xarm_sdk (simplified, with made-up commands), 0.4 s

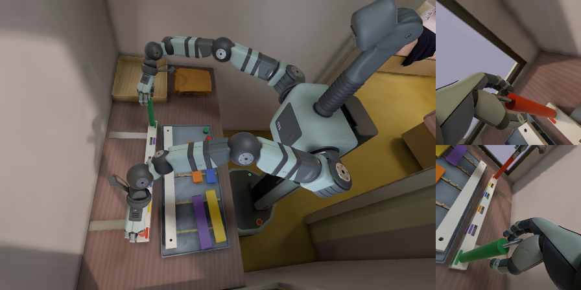R 646 -262 1012, 0 0 -100, 42 91 0, 45, tips 12 11 104, 20 68 106, 5 68 106, -9 34 55. L 659 266 1008, 0 0 -100, -17 -99 0, 45, tips 13 -10 104, 20 -68 105, 5 -68 105, -8 -33 55. Base. Camera 545 392 1727, -22 -49 -84, -98 11 19
right.set_servo_cartesian([646.5, -261.8, 1012.4, -180.0, 0.1, 154.9])
right.set_gripper_position(473)
right.move_thumb(12.4, 10.7, 104.1)
right.move_index(20.1, 67.9, 105.6)
right.move_middle(5.2, 68.3, 105.6)
right.move_ring(-8.7, 33.9, 55.0)
left.set_servo_cartesian([658.5, 265.6, 1007.7, -179.8, -0.1, -9.6])
left.set_gripper_position(477)
left.move_thumb(12.9, -10.5, 104.2)
left.move_index(20.3, -68.3, 105.2)
left.move_middle(5.5, -68.4, 105.4)
left.move_ring(-8.4, -33.5, 55.5)
base.move(0.0, 0.0, 0.0)

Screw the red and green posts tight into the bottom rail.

right.set_servo_cartesian([646.6, -261.0, 1007.1, -180.0, 0.2, 154.9])
right.set_gripper_position(474)
right.move_thumb(12.1, 10.2, 104.1)
right.move_middle(5.2, 68.8, 104.9)
right.move_ring(-8.7, 34.0, 54.6)
left.set_servo_cartesian([658.5, 265.9, 1007.5, -179.8, 0.0, -9.6])
left.set_gripper_position(479)
left.move_thumb(12.8, -10.6, 104.2)
left.move_index(20.3, -68.0, 105.0)
left.move_middle(5.1, -69.0, 105.0)
left.move_ring(-8.4, -33.5, 55.6)
